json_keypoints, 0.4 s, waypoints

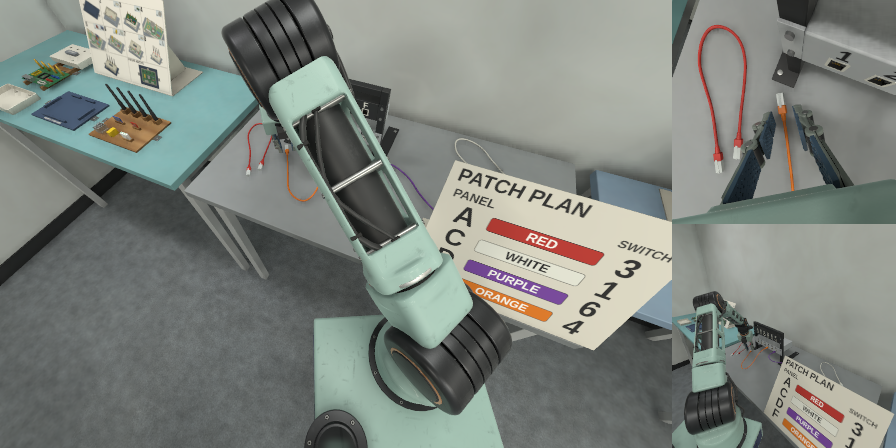R 661 252 46, 34 6 -94, 17 -98 0, 30. Base. Camera -11 131 642, 53 -3 -85, -6 -100 0
{"arm": {"points": [620.0, 245.5, 158.1, 656.9, 277.1, 45.5, 665.6, 227.6, 45.7]}, "base": [0.0, 0.0, 0.000]}

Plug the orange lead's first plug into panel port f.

{"arm": {"points": [625.1, 253.5, 139.7, 664.9, 281.2, 27.2, 668.6, 231.6, 27.2]}, "base": [0.1, 0.2, 0.000]}
